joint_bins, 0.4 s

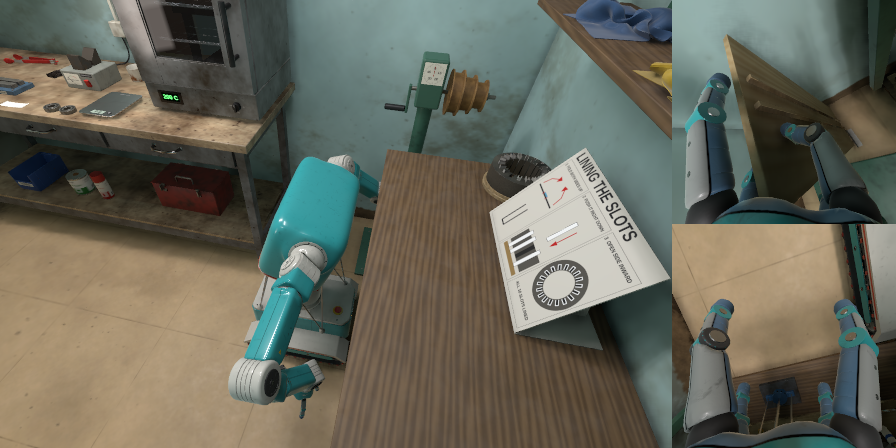R joints -26 91 -26 127 52 -46 17, 103 -470 358, -25 1 -97, 86 45 -22, 126, tips 0 -73 123, 72 0 123, 0 72 123, -72 0 123. L joints 48 33 3 74 13 -56 105, 729 464 499, 75 21 -63, 19 -98 -9, 3, tips 0 4 122, 75 0 122, 0 -13 123, -87 0 116. Torso joints 93. Base. Camera 271 -837 1605, -11 70 -71, 98 19 3

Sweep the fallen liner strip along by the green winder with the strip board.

128 128 128 128 128 128 128 255 128 128 128 128 128 128 128 128 128 128 128 128 128 129 128 129 128 127 127 0 128 128 128 128 128 128 128 128 128 128 128 128 128 128 128 128
